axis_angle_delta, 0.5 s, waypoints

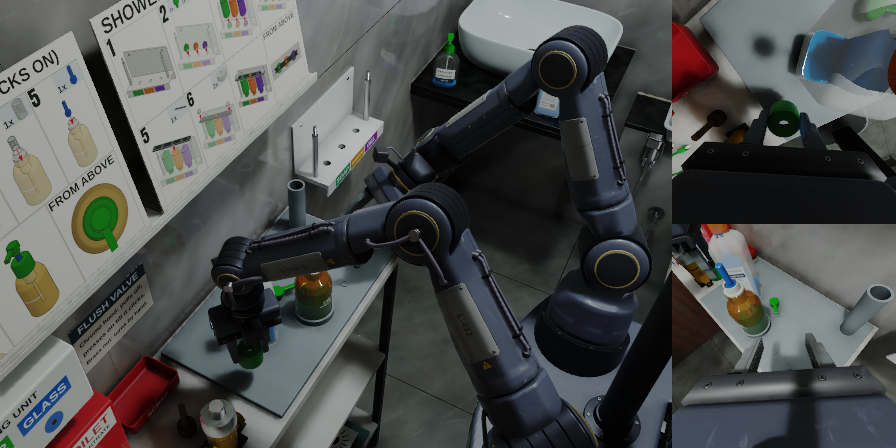R 527 -140 134, 49 58 -65, 74 -67 -3, 60. L 561 180 91, 1 -1 -100, -58 -81 0, 43. Base. Camera 100 729 1098, 34 -63 -70, -88 -48 1

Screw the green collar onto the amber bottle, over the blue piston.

right position: 0.9 4.8 -3.0; rotation: 0.32 -0.16 0.93 26.8; gripper: 8.8
left position: -4.6 -8.9 9.2; rotation: -0.02 0.04 -1.00 5.1; gripper: 4.1
base: 0.0 0.0 0.0
